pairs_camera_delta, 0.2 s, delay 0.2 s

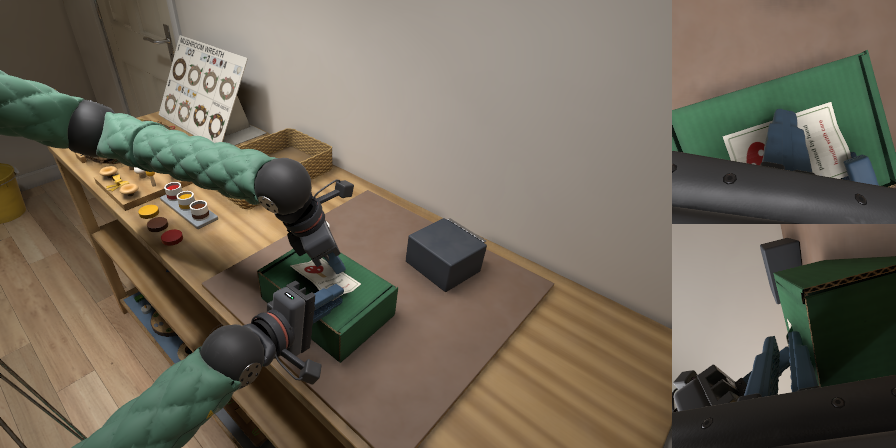R -3 124 742, 68 -30 67, -10 86 49, 12. L 3 78 806, 41 66 63, 28 57 -77, 0. Base. Camera 643, 0 -80 -59

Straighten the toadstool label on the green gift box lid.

R: position x=-12 y=+7 z=-13 rotation rx=+0.0 ry=-0.1 rz=+0.0 grip=+1 | L: position x=+1 y=+3 z=+3 rotation rx=+0.0 ry=-0.1 rz=+0.1 | base forward=+0 left=+0 turn_left=+0.0
